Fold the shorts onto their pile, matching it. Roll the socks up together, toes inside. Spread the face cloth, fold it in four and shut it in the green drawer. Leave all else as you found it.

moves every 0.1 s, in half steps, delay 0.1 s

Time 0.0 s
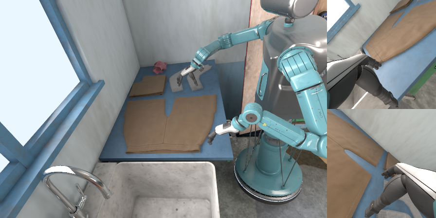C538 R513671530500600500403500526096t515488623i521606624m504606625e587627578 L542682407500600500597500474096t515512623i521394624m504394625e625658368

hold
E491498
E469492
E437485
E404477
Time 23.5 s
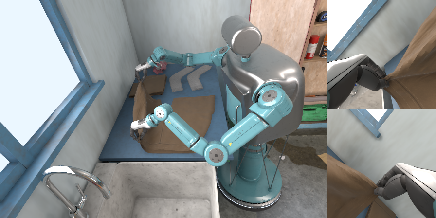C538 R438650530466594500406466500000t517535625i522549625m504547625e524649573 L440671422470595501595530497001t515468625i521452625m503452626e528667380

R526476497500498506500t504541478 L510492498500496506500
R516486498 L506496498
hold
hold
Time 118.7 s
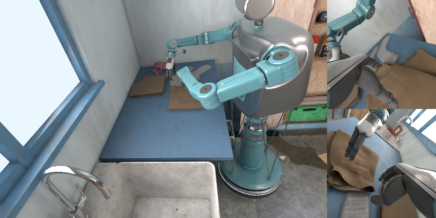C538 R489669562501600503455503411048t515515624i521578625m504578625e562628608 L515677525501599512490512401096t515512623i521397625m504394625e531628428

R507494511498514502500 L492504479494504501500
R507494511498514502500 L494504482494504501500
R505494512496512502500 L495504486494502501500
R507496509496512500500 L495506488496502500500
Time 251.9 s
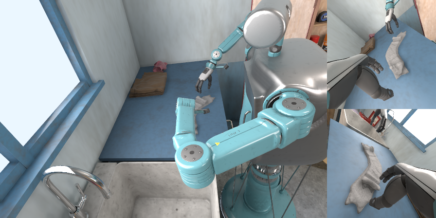C538 R538677518491599495416490447063t515508624i521585625m504586625e619591544 L501662426499600504521504402063t515492624i521414625m504414625e504608328

R489500502 L495500499500498500500 B498500498
R482500501500498500500 L490500499 B495502495
R477500500500496500500 L486500497500496500500 B492503492
R469500500500496500500 L482500494500496500500 B490504490
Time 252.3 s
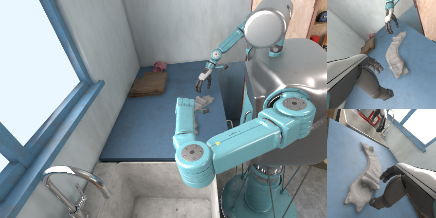C538 R538678518491599495416490447063t515508624i521585625m504586625e619592544 L500662426499600504521504402063t515492624i521414625m504414625e504608328

R462500500500496500500 L478500495500494500500 B489504488
R456500502500494500500 L473500495500494500500e501490497 B488504486
R454500503500494500500 L472500494500494500500 B487505485
R453498502500494500500 L472500494500494500500 B487506485
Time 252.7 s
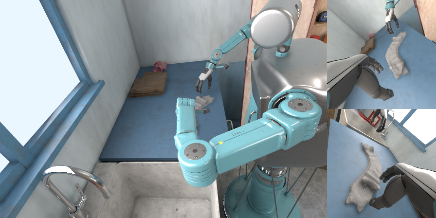C538 R538678518491599494416490447063t515508624i521585625m504586625e623598543 L501662426499600504522504402063t515492624i521414625m504414625e506608328

R452498501500494500500 L471500493500494500500 B487505486
R452500501500494500500 L471500493500494500500 B487505486
R458502503501494502500 L475500496500494500500 B487505487
R464500501501496502500 L479500495 B489504488
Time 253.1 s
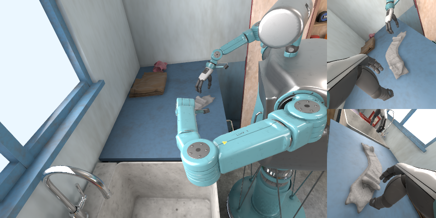C538 R539678518492599494416490447063t515508624i521585625m504586625e627606540 L501662426500600504522504402063t515492624i521414625m504414625e508607328

R468498501500496500500 L482500496500496500500 B491503490
R474500502 L484500499 B493503492
R482500503 L487500500 B495502495
R491500502 B498501497
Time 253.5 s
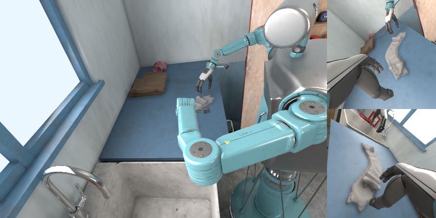C538 R539677518491599494416490447063t515508624i521585625m504586625e630611537 L501663426500600504521504402063t515492624i521414625m504414625e509607329

R497500500 L500500500500498500500
hold
L500500500
hold
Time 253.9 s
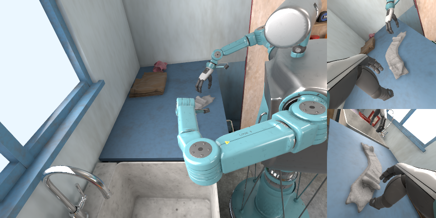C538 R539677518491599494416490447063t515508624i521585625m504586625e630612537 L501663426500600504522504402063t515492624i521414625m504414625e509607329

hold
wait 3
Re503514498
hold
Re505522496
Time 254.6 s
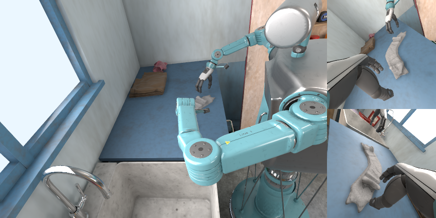C538 R539677518491599494416489447063t515508624i521585625m504586625e631613536 L501662426500600504522504402063t515492624i521414625m504414625e509607329

Re506526495
Re505528493
Re507530492
Re505536491
